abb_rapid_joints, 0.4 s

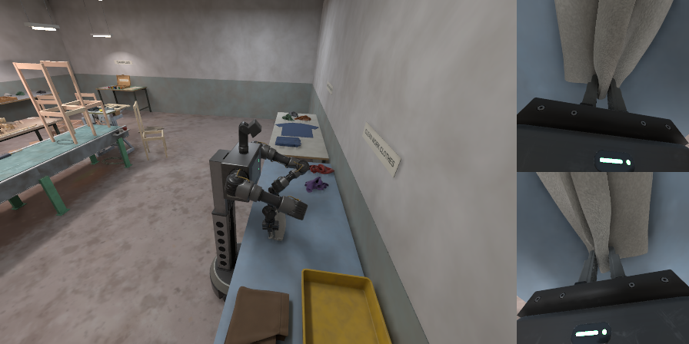R joints 77 4 -131 131 -70 -44 126, 291 -138 22, 15 0 -99, 99 2 15, 20. L joints 77 0 -132 130 -71 -43 -48, 285 128 21, 16 0 -99, -99 -2 -16, 17. Torso joints 808. Base. Camera 416 -1231 1180, -18 84 -50, 98 22 2
T_ROB_R: MoveAbsJ [77.4,4.0,-131.2,130.8,-70.3,-43.7,125.9], vmax, fine, tool0;
T_ROB_R: g_MoveTo 20.1;
T_ROB_L: MoveAbsJ [77.4,0.4,-132.2,130.5,-71.0,-43.4,-47.9], vmax, fine, tool0;
T_ROB_L: g_MoveTo 17.4;
Set_torso [808.1];
Set_base [0.0,0.0,0.0];

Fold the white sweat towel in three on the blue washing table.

T_ROB_R: MoveAbsJ [76.5,0.0,-134.1,132.3,-74.2,-47.9,134.6], vmax, fine, tool0;
T_ROB_R: g_MoveTo 14.2;
T_ROB_L: MoveAbsJ [76.7,-3.7,-134.9,131.7,-74.8,-46.5,-39.6], vmax, fine, tool0;
T_ROB_L: g_MoveTo 14.3;
Set_base [0.1,0.0,0.0];
